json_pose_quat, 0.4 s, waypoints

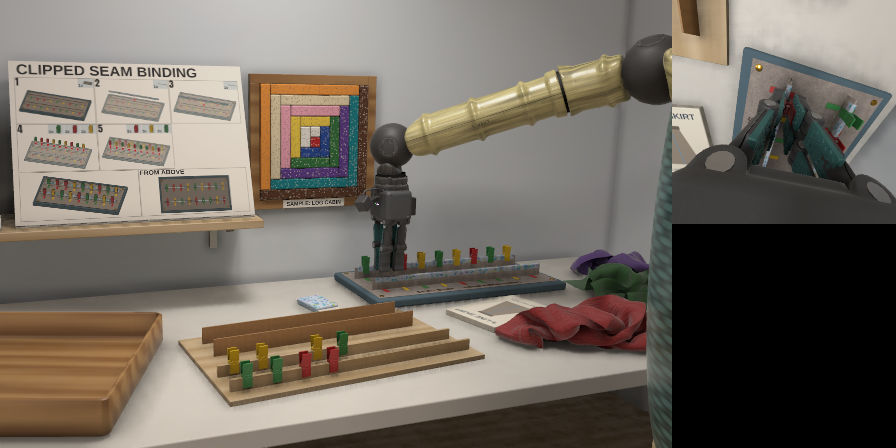R 900 -53 857, 1 -1 -100, 99 -11 1, 11. Base. Camera -306 699 1200, 87 -46 -19, -46 -89 2
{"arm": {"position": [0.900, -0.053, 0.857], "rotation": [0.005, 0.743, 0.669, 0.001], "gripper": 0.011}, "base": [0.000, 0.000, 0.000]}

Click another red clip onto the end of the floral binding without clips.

{"arm": {"position": [0.901, -0.053, 0.839], "rotation": [0.004, 0.743, 0.669, 0.002], "gripper": 0.000}}
